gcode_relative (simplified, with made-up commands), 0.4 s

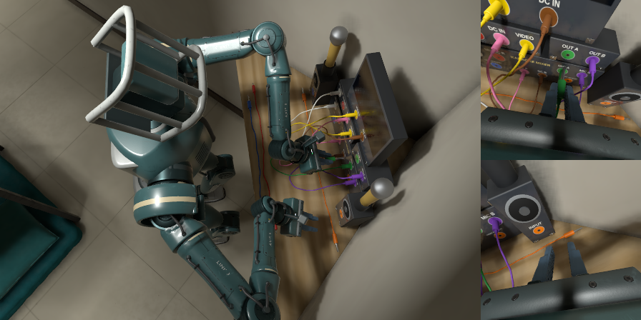R 440 -254 913, 75 -19 -64, -24 -97 0, 24. L 513 -61 973, 76 1 -65, 1 -100 0, 13. Base. Camera 247 -410 1981, -1 35 -94, 99 -10 -5

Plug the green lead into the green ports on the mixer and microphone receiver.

T2 G91 G1 X28.3 Y-2.9 Z-14.7 A0.0 B0.0 C0.0 S0.0
